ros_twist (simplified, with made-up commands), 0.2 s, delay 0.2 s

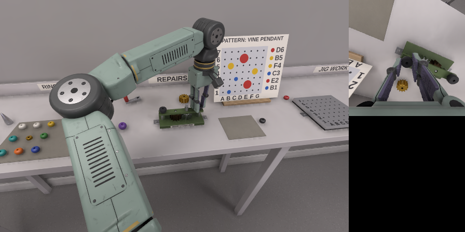R 737 -96 71, 0 0 -100, -50 87 0, 25. Camera 240 -1 444, 76 0 -66, -1 -100 0

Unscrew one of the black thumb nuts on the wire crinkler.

twist: {linear: {x: -0.001, y: 0.001, z: 0.000}, angular: {x: 0.00, y: 0.00, z: 2.13}}
gripper: {position: 0.000}
